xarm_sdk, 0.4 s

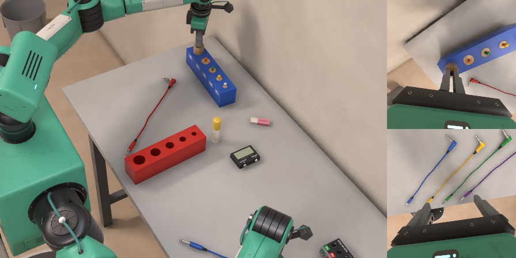R 425 -474 965, 0 0 -100, 0 -100 0, 110. L 767 382 910, -1 0 -100, -64 -77 1, 9. Base. Camera -82 -957 2205, 36 57 -74, 87 -50 4
right.set_servo_cartesian([425.0, -473.6, 965.5, -179.9, 0.1, 0.0])
right.set_gripper_position(850)
left.set_servo_cartesian([766.7, 382.2, 909.6, 179.6, 0.2, -39.6])
left.set_gripper_position(66)
base.move(0.0, 0.0, 0.0)

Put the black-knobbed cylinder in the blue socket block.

right.set_servo_cartesian([425.1, -473.6, 965.5, -179.9, 0.1, 0.0])
left.set_servo_cartesian([766.2, 382.6, 880.7, 179.6, 0.2, -39.6])
left.set_gripper_position(0)
